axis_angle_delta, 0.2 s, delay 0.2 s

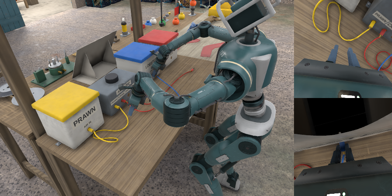R 600 -103 57, 41 -2 -91, -2 -100 1, 14. L 454 374 130, 36 11 -93, 31 -95 1, 30. Base. Camera -100 1033 816, 46 -67 -58, -85 -52 -7

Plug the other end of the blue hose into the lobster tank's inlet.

right position: -0.1 0.0 0.0; gripper: 3.0
left position: 0.0 0.0 0.0
base: 0.0 0.0 0.0
